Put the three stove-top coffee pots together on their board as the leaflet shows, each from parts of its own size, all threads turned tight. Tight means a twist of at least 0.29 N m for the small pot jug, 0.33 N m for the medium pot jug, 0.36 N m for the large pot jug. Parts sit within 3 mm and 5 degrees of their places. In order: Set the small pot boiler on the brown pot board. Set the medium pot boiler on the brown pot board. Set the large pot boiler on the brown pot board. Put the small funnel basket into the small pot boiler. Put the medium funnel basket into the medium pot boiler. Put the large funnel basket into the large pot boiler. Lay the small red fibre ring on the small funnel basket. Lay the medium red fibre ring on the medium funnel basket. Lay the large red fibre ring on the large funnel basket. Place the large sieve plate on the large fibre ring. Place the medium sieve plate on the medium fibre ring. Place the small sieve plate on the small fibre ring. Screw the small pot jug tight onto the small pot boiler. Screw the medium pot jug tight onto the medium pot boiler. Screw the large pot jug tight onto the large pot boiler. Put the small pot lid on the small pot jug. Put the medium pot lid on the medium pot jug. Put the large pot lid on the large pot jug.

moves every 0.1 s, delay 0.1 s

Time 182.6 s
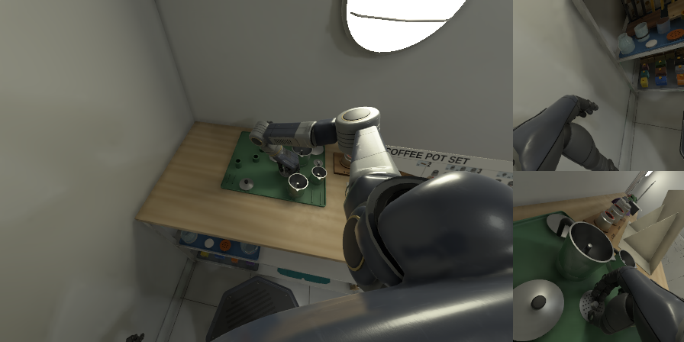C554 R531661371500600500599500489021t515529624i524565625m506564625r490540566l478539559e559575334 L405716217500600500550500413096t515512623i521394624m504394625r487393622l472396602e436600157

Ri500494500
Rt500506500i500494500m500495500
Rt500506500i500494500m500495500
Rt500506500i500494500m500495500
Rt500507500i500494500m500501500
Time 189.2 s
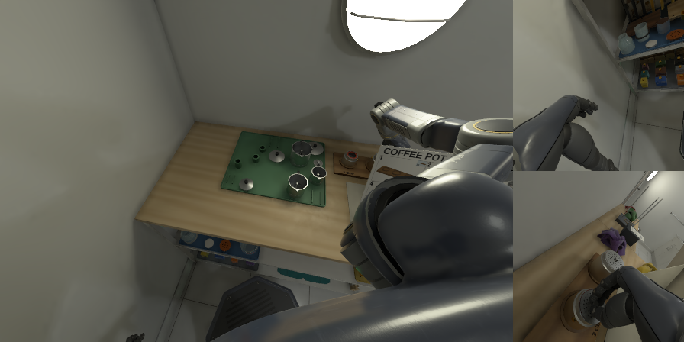C554 R631643376500600501599500489002t515538624i524554625m506556625r490543556l478542550e603560305 L404716217500600500550500413096t515512623i521394624m504394625r487393622l472396602e436600157

R500500503
R497500503
R497500500
R498500497
hold
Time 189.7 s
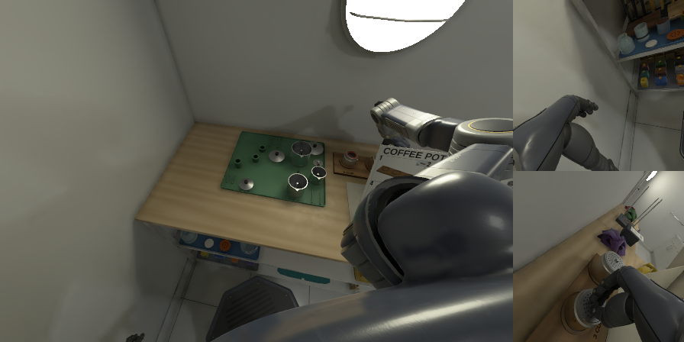C554 R631643377500600500599500489002t514538624i524554625m506556625r490543556l478542550e602561307 L404716217500600500550500413096t515512623i521394624m504394625r487393622l472396602e436600157

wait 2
Rt500507498i499497499m500496498
R500499499t500499500i500499500m500499500
Rt500498500i500501500m500502500
Rt500497500i500503500m500503500
Rt500497500i500504500m500504500
Rt500493500i500509500m500507500r500499502l500499501
Rt500492500i500509500m500505500r500498506l500498505
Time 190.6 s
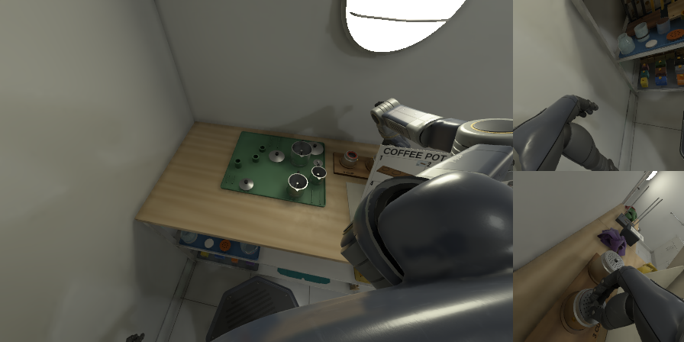C554 R631643376500600501599500489008t514535624i524557626m506559625r490543556l478542550e602561306 L404716217500600500550500413096t515512623i521394624m504394625r487393622l472396602e436600157

Rt501493500m500503500r500499504l500499504
Ri500502500r500497504l501498504
Rt501500500i500499500r500499505l501499504
R499498499l501499504
R499497499t500502500
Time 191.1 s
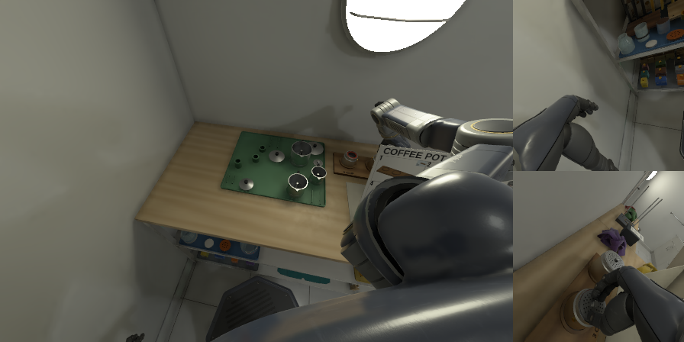C554 R631643376500600501599500489022t515528624i524565626m506564625r490539562l479539556e602561306 L404716217500600500550500413096t515512623i521394624m504394625r487393622l472396602e436600157

R500497499r500500502
R500497499l500500501
Rr500500501
hold
hold
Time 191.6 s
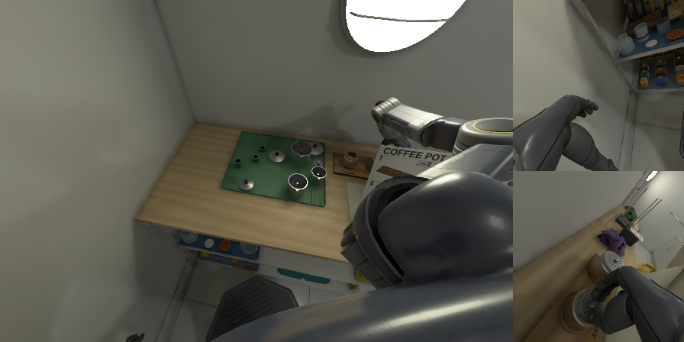C554 R631642376500600501599500489020t515529624i524564626m506564625r490540566l479539559e603561306 L404716217500600500550500413096t515512623i521394624m504394625r487393622l472396602e436600157

R498489499500499500500t500499500i500501500e500490499
R494480500499497500500
R485482502499492500500
R474490503499486500500
R470496504498484500500
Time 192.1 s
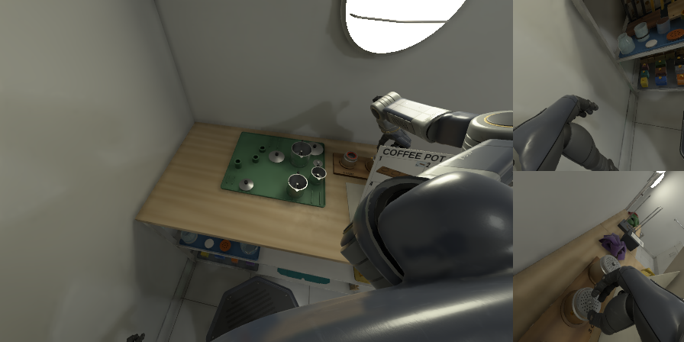C554 R628637377500600500600500495021t515529624i524565626m506564625r490540566l479539559e603557305 L404716217500600500550500413096t515512623i521394624m504394625r487393622l472396602e436601157

R470499505498484500500
R469502505499484500500e499494500
R470503505499483500500e498494502
R470503505498483500500e497497504
R470504504498484500500e497498504
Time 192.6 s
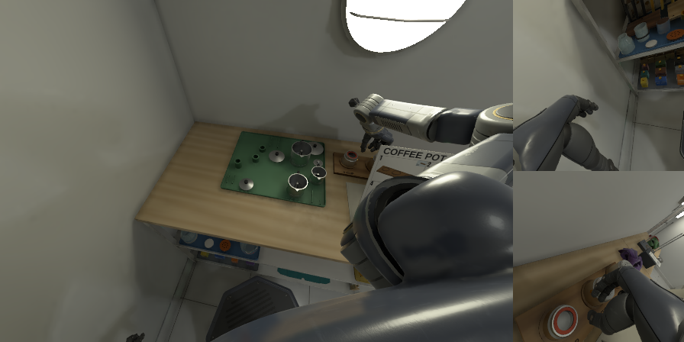C554 R610637380501600496596500529021t515528624i524565626m506564625r490540566l479539559e603552305 L404716217500600500550500413096t515512623i521394624m504394625r487393622l472396602e436600157

R470505504499484499500
R470505505499484499500
R469506504499484500500
R469507504499484500500
R470508504499484499500e494501508
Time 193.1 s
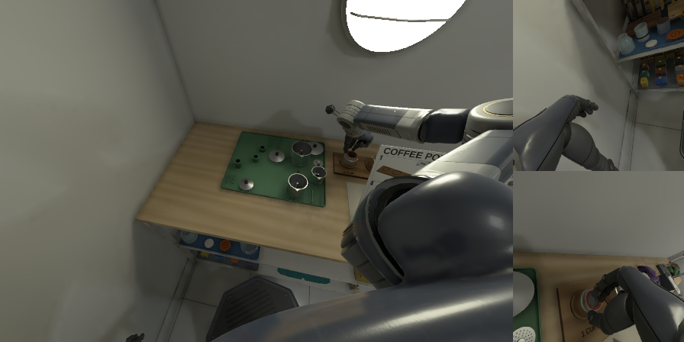C554 R593640383504600494582500557021t515528624i524565626m506564625r490540566l479539559e601552307 L404716217500600500550500413096t515512623i521394624m504394625r487393622l472396602e436600157

R470509504499484499500e493500509
R473509504499485499500
R476509503499487499500
R482509502499490499500
R487508501500493500500
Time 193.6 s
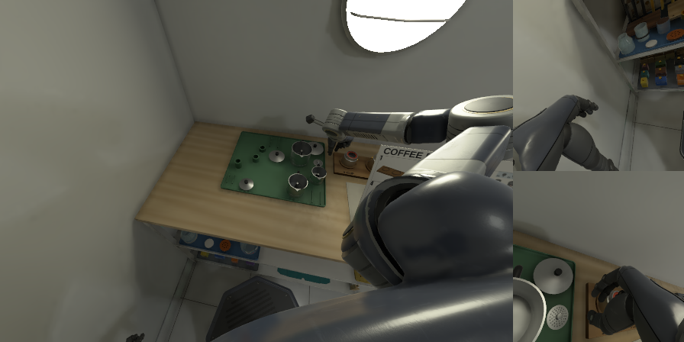C554 R578645385508599493563500577021t515528624i524565626m506564625r490540566l479539559e598554312 L405716217500600500550500413096t515512623i521394624m504394625r487393622l472396602e436600157

R493505500500496500500
hold
hold
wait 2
R501499500
hold
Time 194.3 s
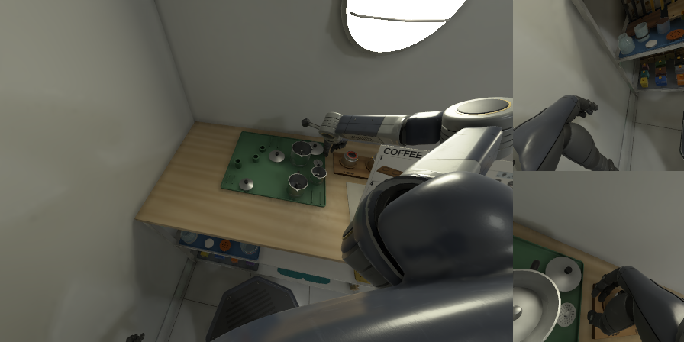C554 R576647385508599493559500580021t515528624i524565626m506564625r490540566l479539559e597556313 L404716217500600500550500413096t515512623i521394624m504394625r487393622l472396602e436600157

hold
R500499499
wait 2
R493505497
R485513495
R482518494e493511509
R485519496501500500500e492511508
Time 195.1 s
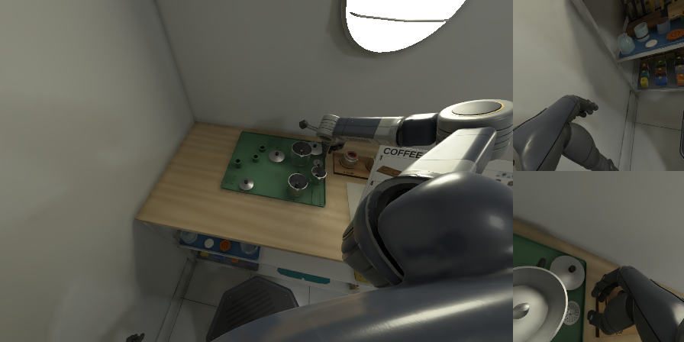C554 R573650385508599493560500580021t515528624i524565626m506564625r490540566l479539559e596558314 L404716217500600500550500413096t515512623i521394624m504394625r487393622l472396602e436600157

R491519497e494513506
R497517498e497512502
R500513499e499509500
R500508499e498506501
R499505498e499504501
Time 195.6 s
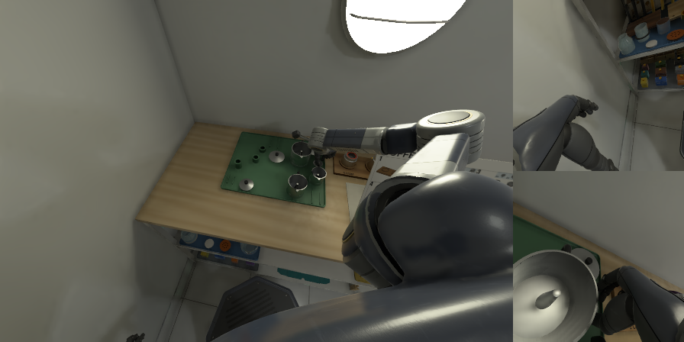C554 R569660384508599494560500580021t515528624i524565626m506564625r490540566l479539559e593565317 L404716217500600500550500413096t515512623i521394624m504394625r487393622l472396602e436601157

Re500501500
hold
hold
Rt500505500i500496500m500496500
Ri500495500m500495500
